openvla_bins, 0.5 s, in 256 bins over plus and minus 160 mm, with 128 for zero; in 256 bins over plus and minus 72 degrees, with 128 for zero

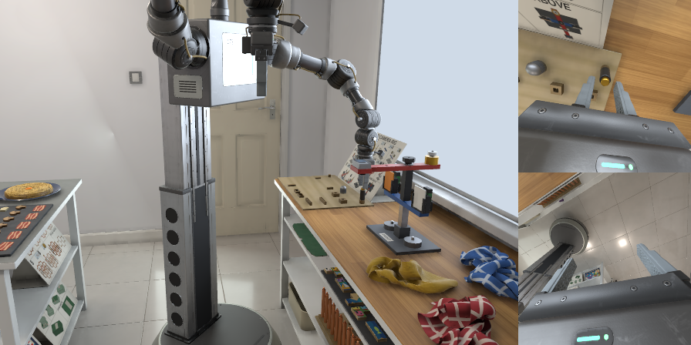R 7 -190 982, 0 97 26, -3 26 -97, 110. L 451 53 1878, 0 97 26, 17 26 -95, 35. Base. Camera 629, 0 -97 -26

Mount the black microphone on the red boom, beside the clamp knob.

128 128 128 128 128 128 255 128 155 135 128 128 128 81 128 128 128
